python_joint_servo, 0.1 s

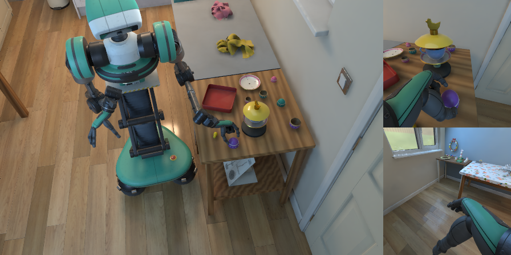R joints 4 0 -33 141 127 114 -90, 384 -160 242, 54 10 -84, 18 -98 0, 96, tips 15 -12 123, 21 106 124, 4 106 125, -13 107 122, -28 104 102. L joints -9 13 6 111 -35 -85 126, 395 452 46, 54 27 -80, 43 -90 -1, 38, tips 15 -11 124, 15 -82 125, 6 -44 63, -10 -42 58, -22 -41 52. Torso joints 292. Base. Camera 1334 95 1448, -60 9 -79, 22 97 -6
right.servo_j([0.072, -0.006, -0.583, 2.461, 2.212, 1.995, -1.578])
right.gripper.move(0.096)
right.move_thumb(0.015, -0.012, 0.123)
right.move_index(0.021, 0.106, 0.124)
right.move_middle(0.004, 0.106, 0.125)
right.move_ring(-0.013, 0.107, 0.122)
right.move_little(-0.028, 0.104, 0.102)
left.servo_j([-0.157, 0.222, 0.104, 1.944, -0.618, -1.481, 2.192])
left.gripper.move(0.038)
left.move_thumb(0.015, -0.011, 0.124)
left.move_index(0.015, -0.082, 0.125)
left.move_middle(0.006, -0.044, 0.063)
left.move_ring(-0.010, -0.042, 0.058)
left.move_little(-0.022, -0.041, 0.052)
torso.move(0.292)
base.move(0.000, 0.000, 0.000)

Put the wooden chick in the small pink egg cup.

left.servo_j([-0.127, 0.271, 0.089, 2.010, -0.565, -1.619, 2.022])
left.move_thumb(0.016, -0.011, 0.124)
left.move_index(0.015, -0.083, 0.125)
left.move_middle(0.006, -0.044, 0.070)
left.move_ring(-0.010, -0.041, 0.061)
left.move_little(-0.021, -0.040, 0.057)
